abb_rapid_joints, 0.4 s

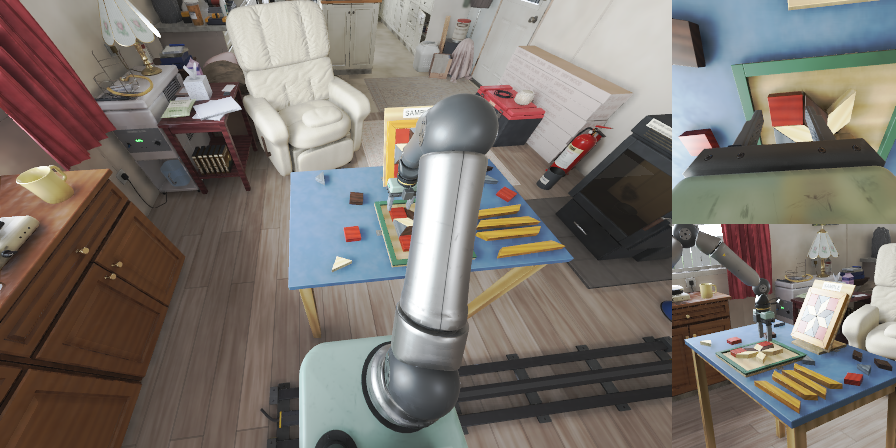R joints 12 38 -4 97 4 45 -19, 568 -148 58, 1 0 -100, 1 -100 0, 61. Torso joints 464. Base. Camera 7 142 689, 62 -6 -78, -10 -99 0
MoveAbsJ [12.4,38.5,-4.3,96.7,3.8,44.7,-18.9], vmax, fine, tool0;
g_MoveTo 60.6;
Set_torso [464.3];
Set_base [0.0,0.0,0.0];

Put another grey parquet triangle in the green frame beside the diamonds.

MoveAbsJ [4.3,41.2,-3.9,87.7,4.2,47.0,-9.9], vmax, fine, tool0;
g_MoveTo 53.6;
Set_base [0.0,-0.2,0.0];
